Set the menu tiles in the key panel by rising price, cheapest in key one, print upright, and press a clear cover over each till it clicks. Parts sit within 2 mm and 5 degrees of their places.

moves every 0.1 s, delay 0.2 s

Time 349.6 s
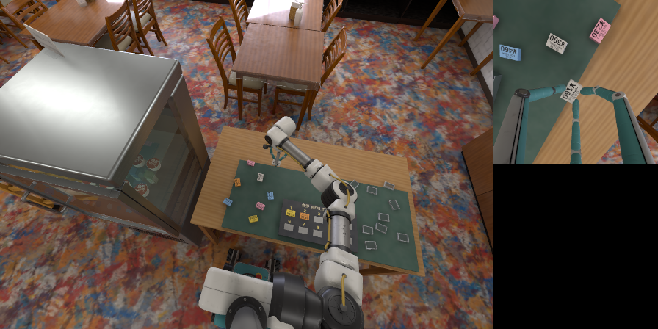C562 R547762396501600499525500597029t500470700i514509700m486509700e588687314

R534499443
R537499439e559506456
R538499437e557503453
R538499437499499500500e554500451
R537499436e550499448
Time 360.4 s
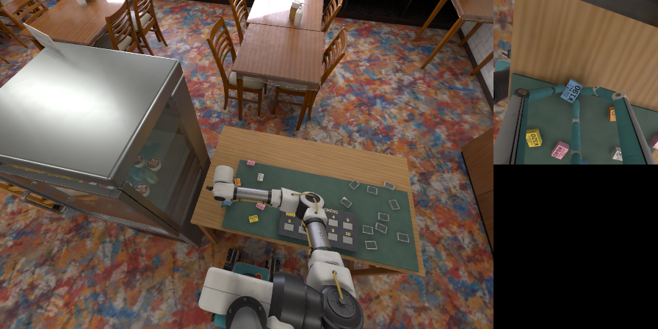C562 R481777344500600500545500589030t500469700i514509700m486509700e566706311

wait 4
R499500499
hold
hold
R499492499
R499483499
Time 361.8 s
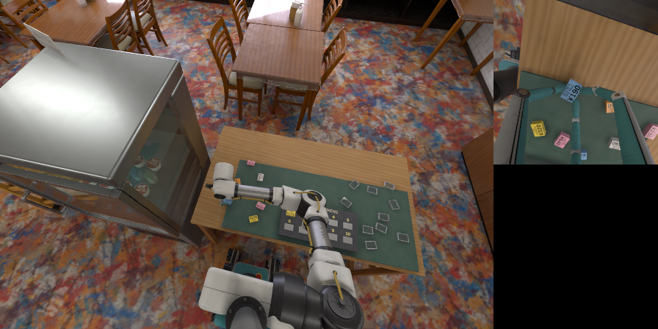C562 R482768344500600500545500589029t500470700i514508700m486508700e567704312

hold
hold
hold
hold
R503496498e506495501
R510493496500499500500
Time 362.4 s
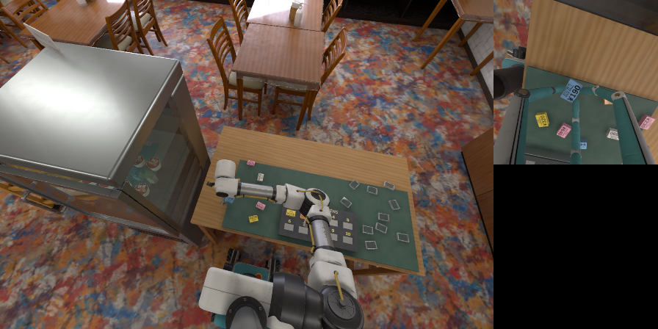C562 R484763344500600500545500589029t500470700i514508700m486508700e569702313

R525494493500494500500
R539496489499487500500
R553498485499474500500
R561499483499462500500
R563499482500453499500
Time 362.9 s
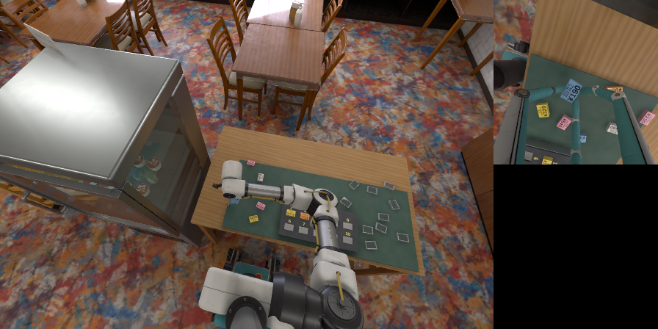C562 R495762341500600500533500594029t500470700i514508700m486508700e581701311

R561499482500449499500
R559499483499448499500
R558499483499447499500e557475477
R558499484499447499500
R558499483499447499500
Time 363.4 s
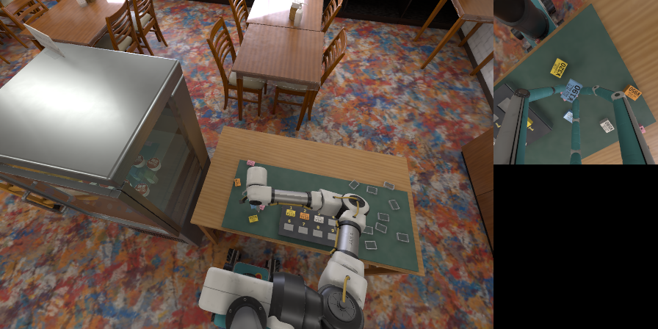C562 R517762335500600500473500596029t500470700i514508700m486508700e600696305

R559499483499447499500
R559499483499447499500
R559499484499447499500
R558499484498447499500
R558499483498447499500
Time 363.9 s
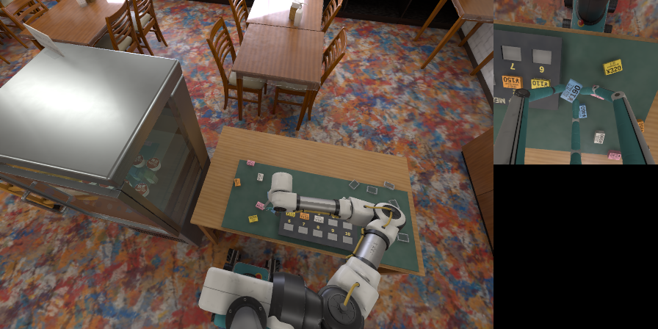C562 R543762328501600500412501547029t500470700i514508700m486508700e625684289

R558498483498446499500e539474452
R558499483499446499500e536475449
R558499483499446499500e533476447
R558499484499447499500e529479446
R559498484499447499500e525480445
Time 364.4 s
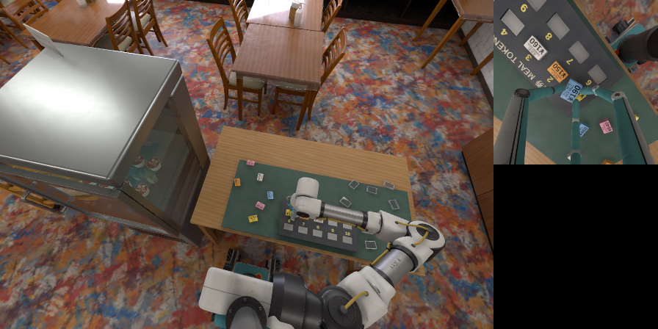C562 R564762322502600500402501482029t500470700i514508700m486508700e637676275

R558498484498447499500e522482445
R558498483498447499500e519482444
R557499484499450499500
R556500484499455499500
R551501485499465500500
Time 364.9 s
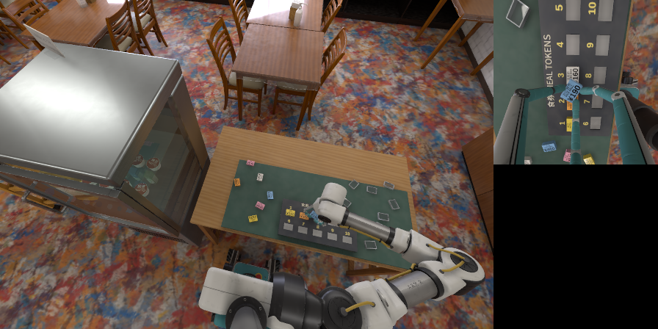C561 R591762316502600499445501417029t500470700i514508700m486508700e648667250

R547502486499474499500
R538505489500484499500
R529507491500491499500
R518508495
R509507497
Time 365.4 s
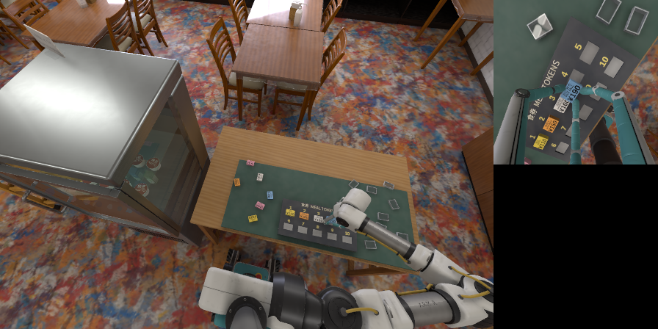C561 R609764311503600500477500403029t500470700i514508700m486508700e650664235

R503505498
hold
R499501499
hold
hold
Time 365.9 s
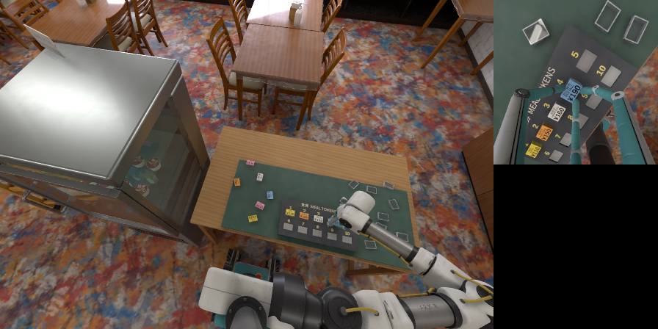C561 R611766310503600500478500402029t500470700i514508700m486508700e650665234

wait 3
R498498500
hold
hold
R499502501497500504500
R499506502494500508500
R499508503494500508500
R499508502
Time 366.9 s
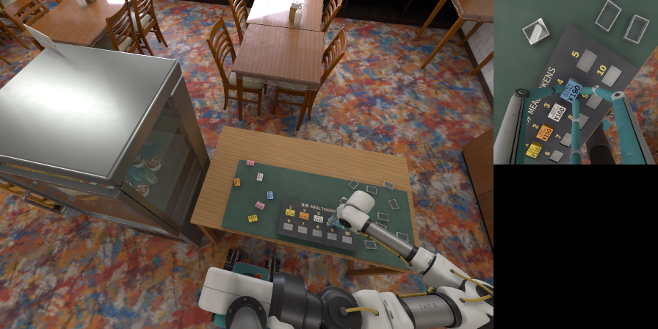C561 R611767311501600498478498402029t500470700i514508700m486508700e650665235

R500505501
R501502501500500500500
R500501500502500496500
R498501499504500493500
R496502498505500494500
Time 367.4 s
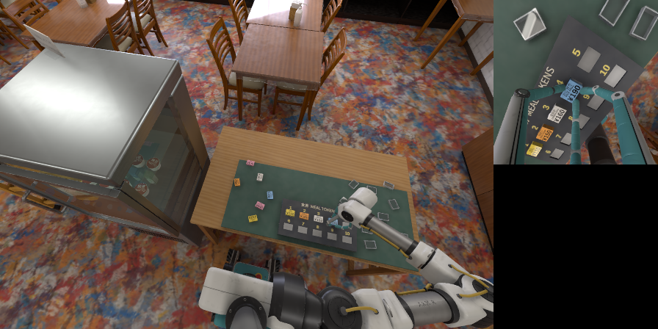C561 R611770311495600494479493403029t500470700i514508700m486508700e649665237

R496502497504500496500
hold
hold
hold
hold
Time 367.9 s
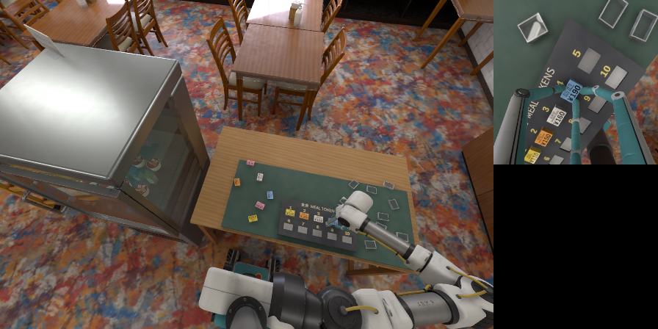C561 R611771311502600498478499402029t500470700i514508700m486508700e649666236

Rt500494500i504502500m496502500
Ri503502499m497502499
Rt500494500
R499499500t500494500i504503500m496503500
Rt500497500i504502501m496502501
Rt500500499
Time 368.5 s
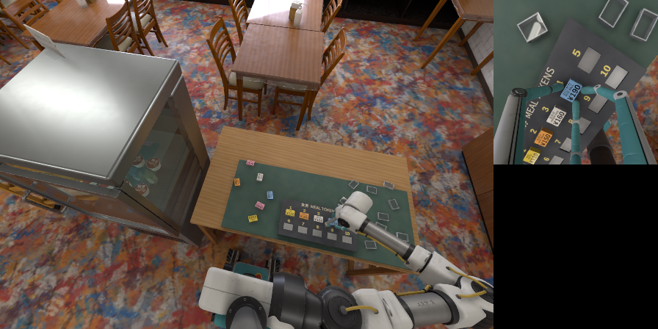C561 R611771311502600499478499402038t500463700i517510699m483510699e649666236

Rm498501500
Ri501500500
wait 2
R498491499
R496483501
R486477510
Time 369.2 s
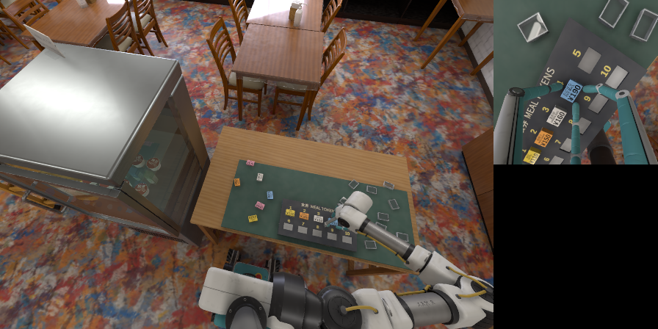C561 R611771311502600499478499402045t500462699i521512700m479512700e649666236

R474476521e498497525
R457480536500500500500e494500548
R446485546500501500500
R438491552
R434495554
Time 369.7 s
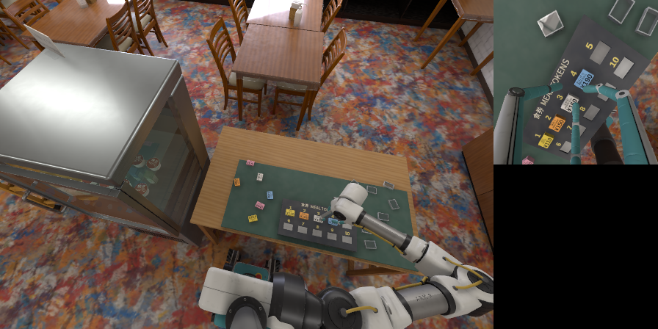C561 R600762321502600499478499402045t500462699i521512700m479513700e648665249

R433497555501501500500
R433499555501502500500e464508573
R433499555
R433498555501502501500
R433499555
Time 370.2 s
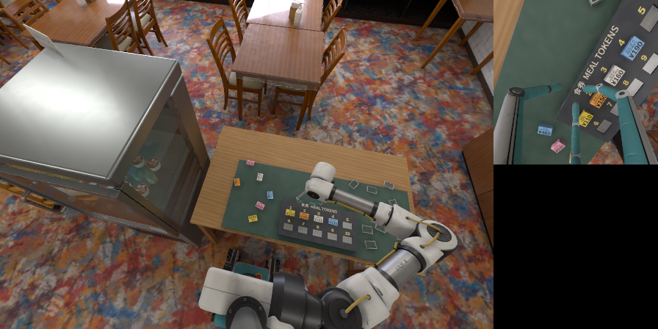C562 R574762343502600499476499403045t500462699i521512700m479513700e635669280

R433499555501502501500
R434499555e442506555
R433498555e438503552
R433498555501501500500
R433498555501502500500
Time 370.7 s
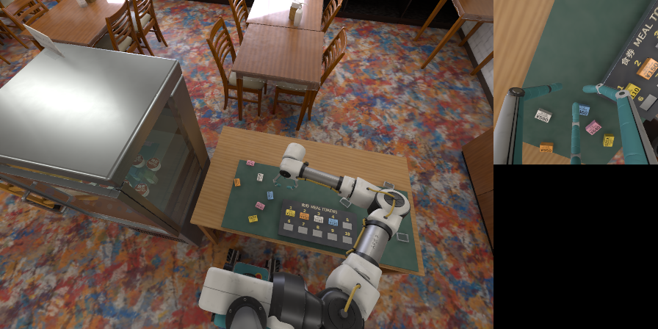C562 R548762365501600499474499403045t500462699i521512700m479513700e613672304

R434499555
R435499554502502501500
R439502549
R446506543
R457512535
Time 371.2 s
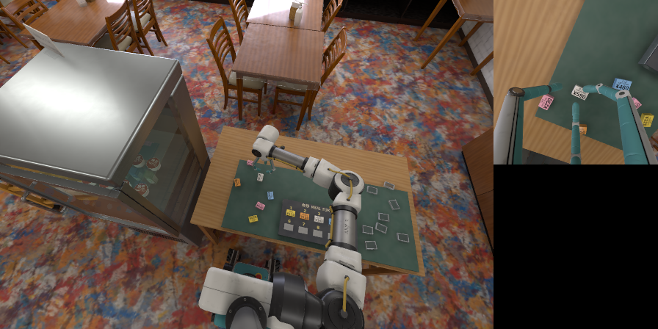C562 R523762387500600499472499404045t500462699i521512700m479513700e582674319

R466516527
R478518518
R487518510e469507501
R494514505
R497509501
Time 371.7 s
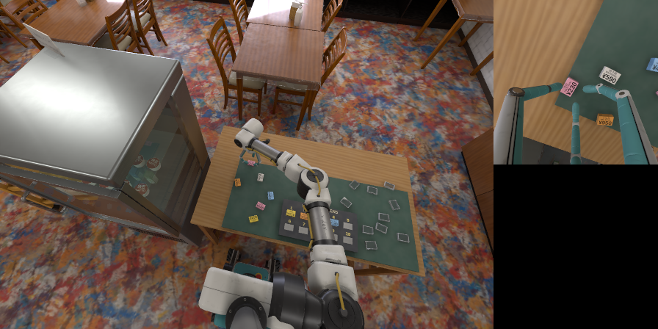C562 R511768398500600499472499404045t500462699i521512700m479513700e561678322

R498505499
R499502499
hold
hold
hold
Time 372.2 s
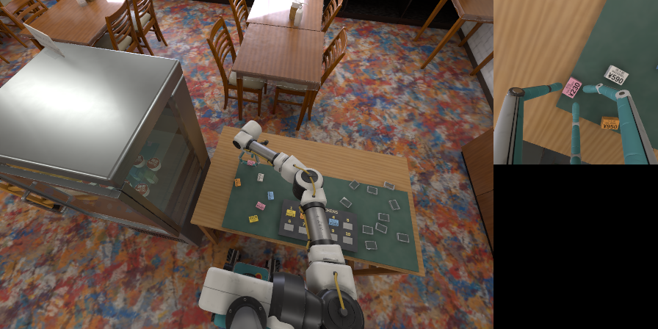C562 R510771399500600500472500404045t500462699i521512700m479513700e559679322

hold
hold
hold
R500499498
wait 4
R499504499500501500500
R499509498
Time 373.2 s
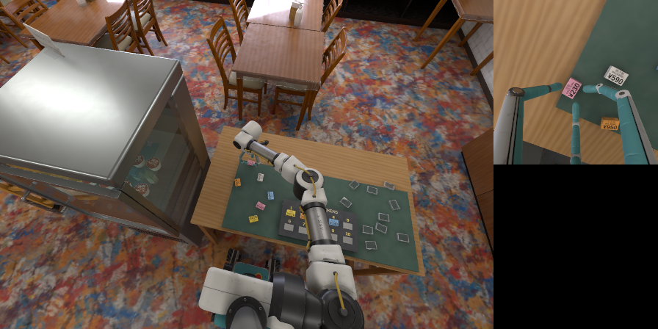C562 R510771399500600500472500404045t500462699i521512700m479513700e559679322

R499513498
R499514499
R499511499500500499500
R499508499
hold
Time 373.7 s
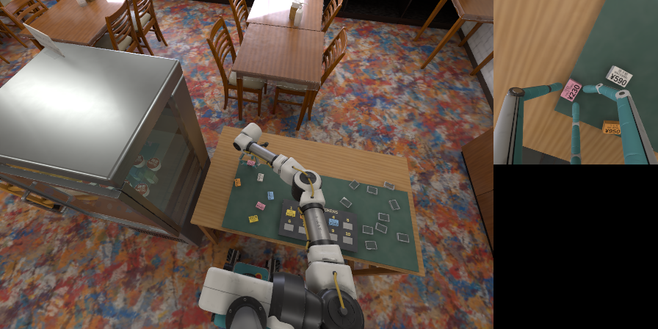C562 R510775399500600500471500404045t500462699i521512700m479513700e558681322

hold
hold
hold
Rt500505500i495498500m504497500
hold
Rt500504501i495497500m504497500
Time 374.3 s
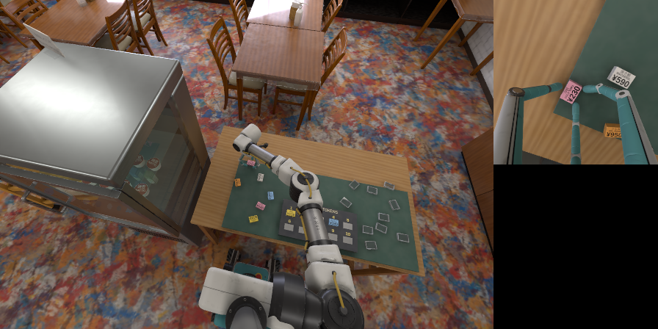C562 R510777399500600500471500404045t500462699i521512700m479512700e556682322

Rt500504501i496497500m505498500
Rt500505500m504498500
Rt500507499
Rt500508499i497498499
Rt500508498i497497498m503496498
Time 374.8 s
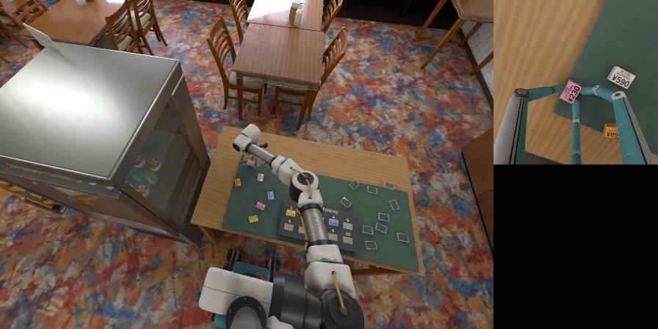C562 R510777399500600500471500404031t500469700i515509700m485509700e556682322

Rt500508498i497496498m504494498
Rt500508498i497494498m505492498
Ri497492498m504492498
Rt500507499i496491498m504492498
hold
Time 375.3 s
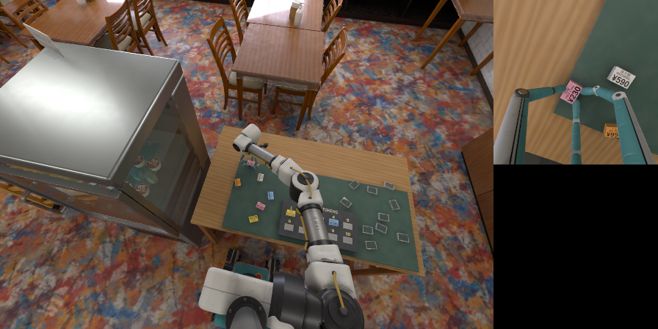C562 R510777399500600500471500404029t500470700i514509700m486509700e556682322

hold
R499491499
R500482498
R501469498
R503462496
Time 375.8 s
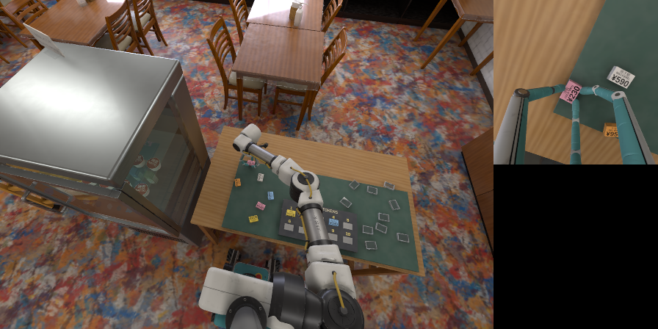C562 R510776399500600500471500404029t500469700i514507700m486508700e556682321

R505464495
R507473493
R505485494
R502492496
hold
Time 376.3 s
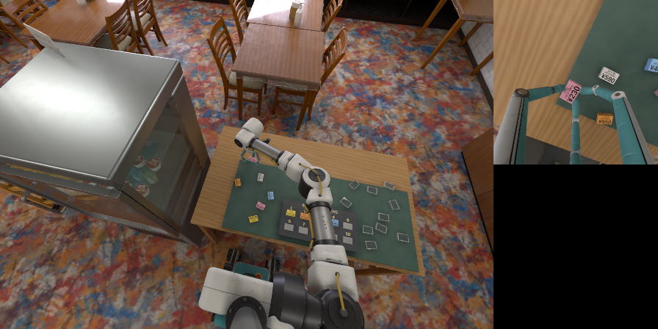C562 R512764397501600500471500404029t500469700i514507700m486508700e565676323

hold
hold
R504496496e506496500
R509494491e517494499
R521494482
R533496473
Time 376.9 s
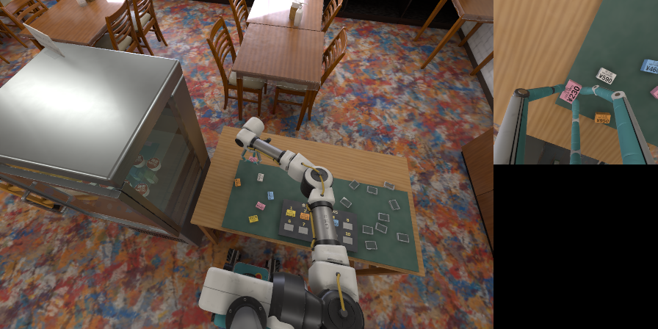C562 R513763396501600500471500404029t500469700i514507700m486508700e568674322

R546498464
R555498457
R560499452499499501500e576497470
R561499450
R562499450500498500500
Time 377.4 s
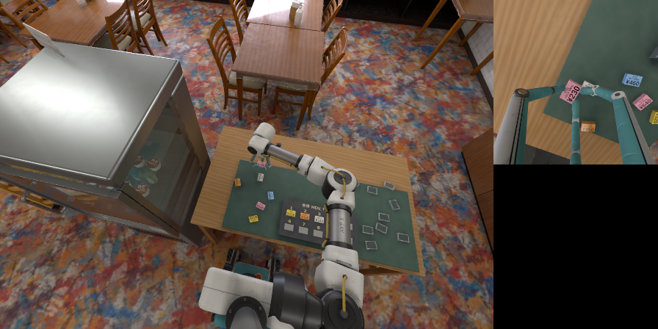C562 R527761386501600501471501404029t500469700i514507700m486508700e587673318

R561499450
R561499449
R561499450499499500500e558494450
R562499450499499500500e555492446
R562498450
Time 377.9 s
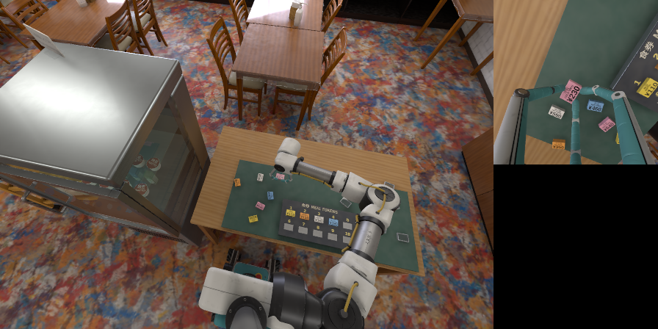C562 R551762367500600501473501404029t500469700i514507700m486508700e615672302

R562498450500499500500
R561498450500498500500
R561499450
R561499450
R562499450499499499500
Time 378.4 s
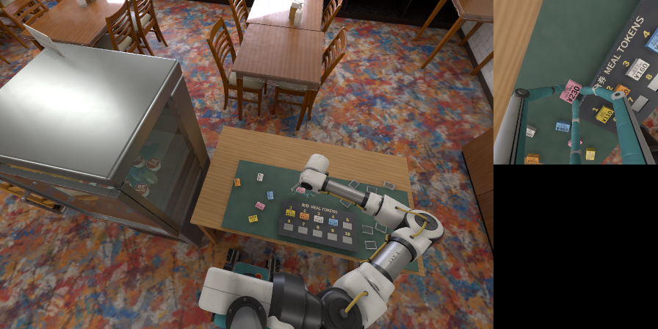C562 R579762345499600502474502403029t500469700i514507700m486508700e639669273

R562499450
R562499450500498500500
R561499451
R558499453
R553499457500499499500
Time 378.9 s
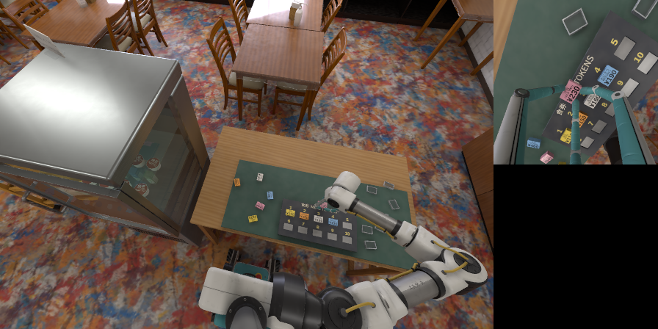C562 R604762326499600502476501403029t500469700i514507700m486508700e649666245

R546501462
R540503467
R532505474
R524507480
R514508488
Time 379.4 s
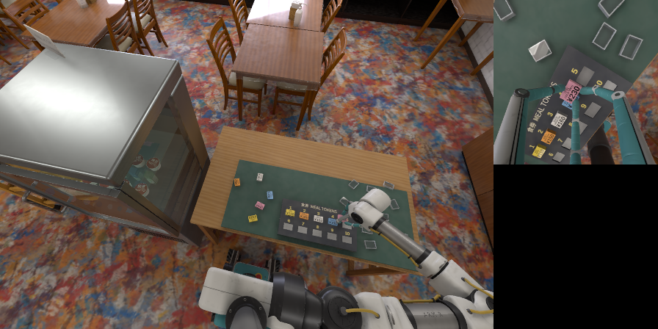C561 R622763312500600502477502403029t500469700i514507700m486508700e650663227

R506508494
R501506498
R499503499
hold
hold
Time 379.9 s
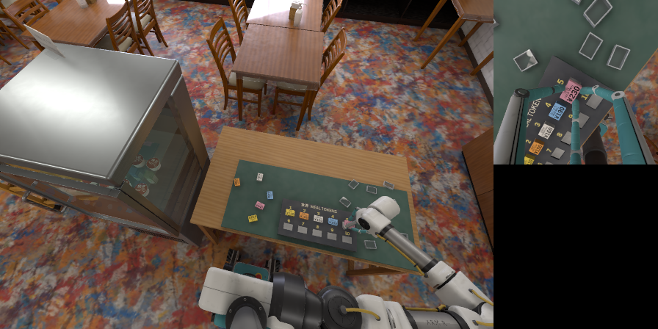C561 R629766307500600502478502403029t500469700i514507700m486508700e649662222

hold
R500504500497500504500
R500508501494500507500
R501510502494500507500
R500508502
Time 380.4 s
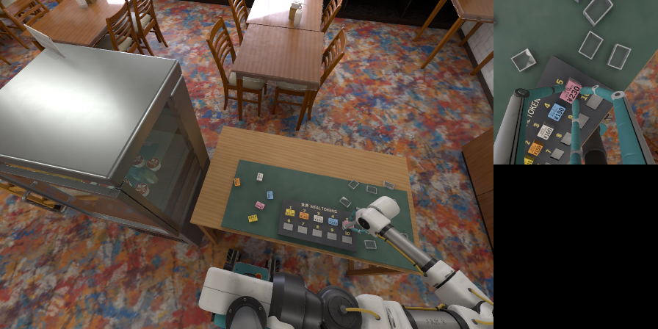C561 R629767307498600500477500403029t500469700i514507700m486508700e649662222

R500505501
R501502500500500500500
R500502500502500496500
R498502499504500494500
R497502498505500494500
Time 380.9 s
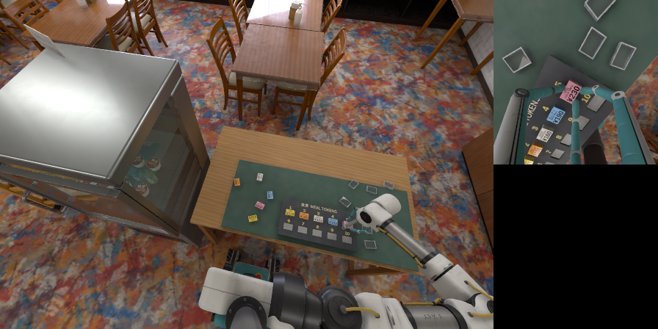C561 R629770307493600496478494403029t500469700i514507700m486508700e650663226

R497501497504500496500
R498501498
R498500499501500499500
hold
hold
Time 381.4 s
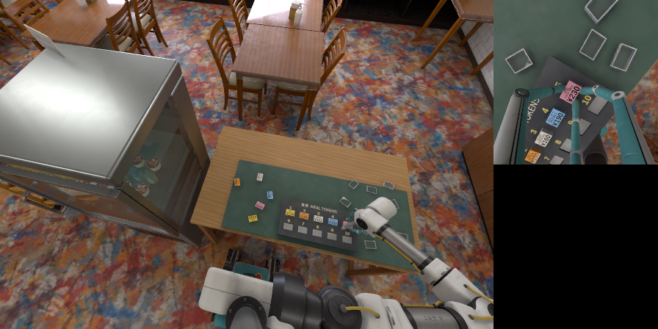C561 R629771307499600501477501403029t500469700i514507700m486508700e650663224

hold
Rt500494500i504502500m496502500
Ri503502499m497502499
Rt500494500
Rt500493500i504502500m495503500
Rt500493501m496502501
Rt500493500m498501501
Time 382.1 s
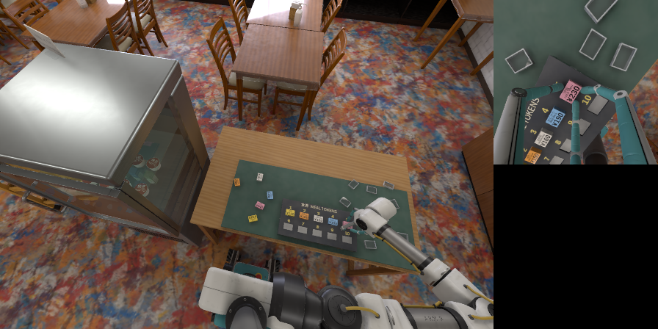C561 R629771307499600501477501403038t500463700i517509699m483509699e649663224

Rt500495500
Rt500499500i500500501
Rt500503500
Rt500504500m501499500
Rt500503500
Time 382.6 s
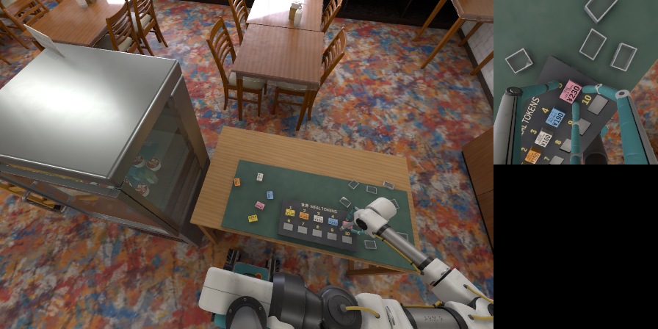C561 R629771307499600501477501403048t500455700i520511699m480511700e650663224

Rt500502500i501500500
hold
Ri501501500
R499496499i501501501
R499489499m499501500
R499481499i501500501
R499475499t500501500i500500499
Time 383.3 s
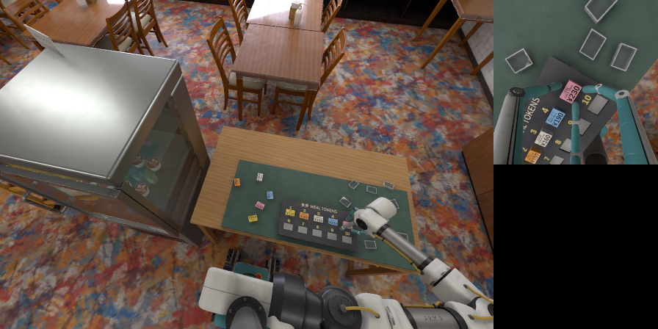C561 R629771307499600501477500403044t500460700i520511700m481511700e649663224

R498475499t500502499m499501500
R499478500
R499484499
hold
Ri501501500
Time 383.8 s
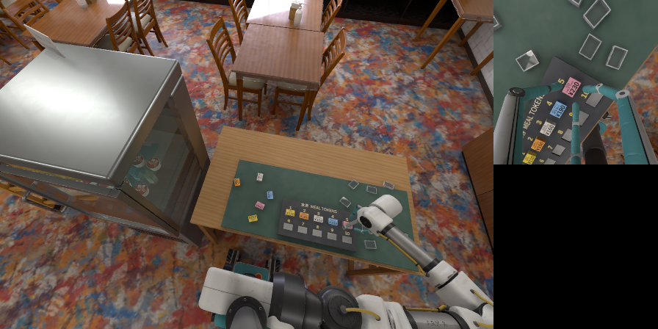C561 R629762307499600501477501403044t500462699i520511699m479512700e649661221

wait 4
R498499500
hold
hold
hold
B499501500
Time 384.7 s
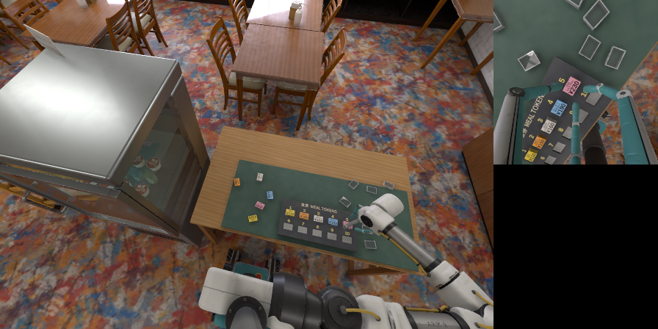C561 R629761307499600501477501403045t500462699i521512699m479512700e649661221

B491504501
B477510501
B464515502
B459517503
B462515503
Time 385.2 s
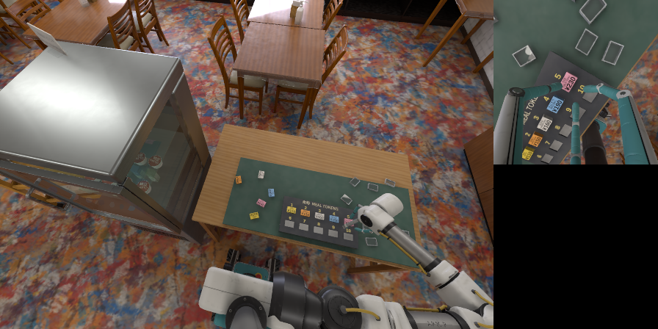C562 R627762306499600500477500403045t500462699i521512699m479512700e648661222

B473511502
hold
hold
hold
hold
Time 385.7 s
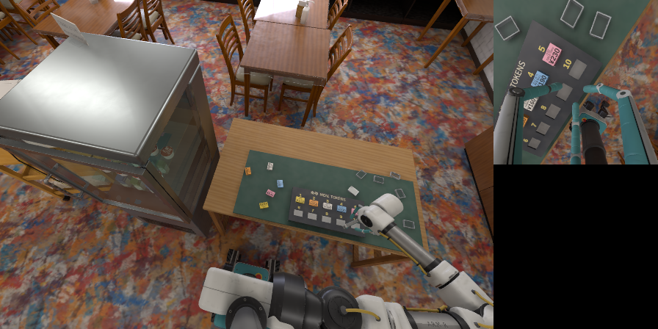C561 R631761308500600501477501403045t500462699i521512699m479512700e652661222

R498497498
hold
hold
hold
hold
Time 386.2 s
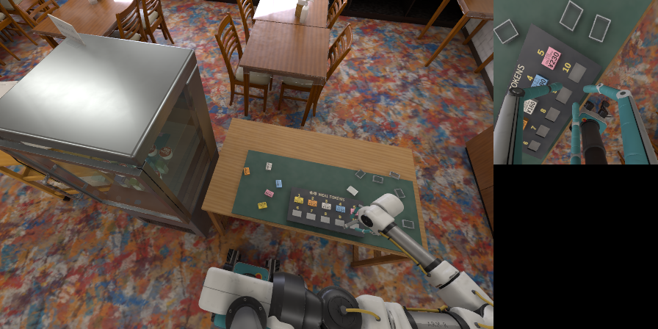C561 R629761307499600501477501403045t500462699i521512699m479512700e649661221

hold
R498499500
R491499501
R482499504
R468499507500499500500
R455499511500497500500
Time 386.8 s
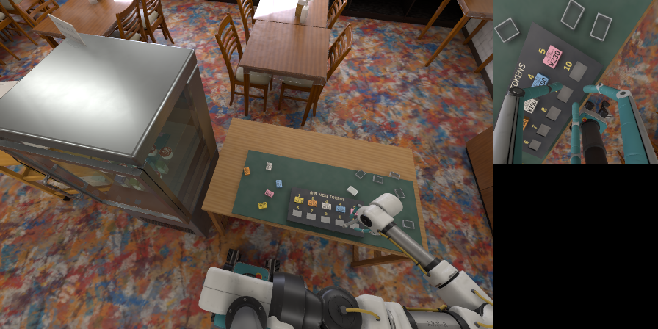C561 R628761308499600501477501403045t500462699i521512699m479512700e649661222

R441499515500494500500
R430499517500492500500
R424499519500491500500
R422499519500490500500e493515556
R421499519500490500500e489515561
